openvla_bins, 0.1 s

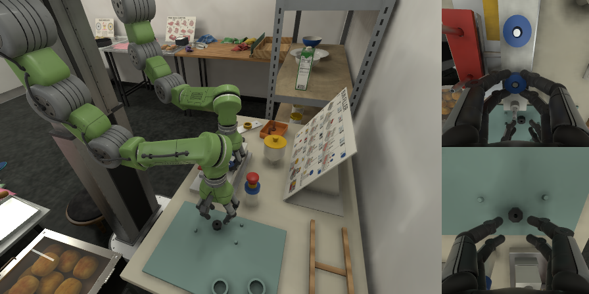R -7 204 671, 5 78 62, -94 -17 28, 40, tips 18 -28 147, 18 28 147, -18 27 146, -18 -27 146. L 29 62 789, 5 78 62, 94 18 -30, 14, tips 19 15 146, 18 -15 146, -18 -14 145, -18 14 145. Camera 633, -5 -78 -62

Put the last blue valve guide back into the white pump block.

128 128 128 128 128 128 80 128 128 128 128 128 128 128 128 128 128 128 128 128 128 128 128 128 128 31 128 128 128 128 127 128 128 128 128 128 128 128
